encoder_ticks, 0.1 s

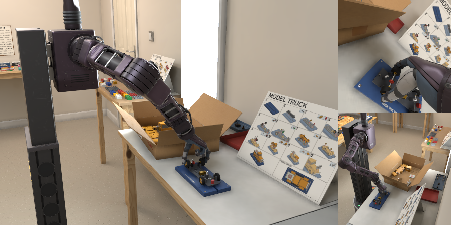R joints 68 78 -112 112 27 -34 71, 391 -333 54, -10 0 -100, 100 0 -10, 76, tips 13 -3 105, 20 87 105, 5 84 105, -8 34 54, -18 33 49. Torso joints 742. Base. Camera -168 -1348 575, 40 87 -28, 91 -42 -1
2819,2941,776,3319,2357,1657,2859,76,13,-3,105,20,87,105,5,84,105,-8,34,54,-18,33,49,742,0,0,2048

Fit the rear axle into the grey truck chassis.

2796,2941,786,3320,2302,1665,2905,72,13,-1,105,21,85,106,5,83,105,-8,34,54,-18,33,49,742,0,0,2048
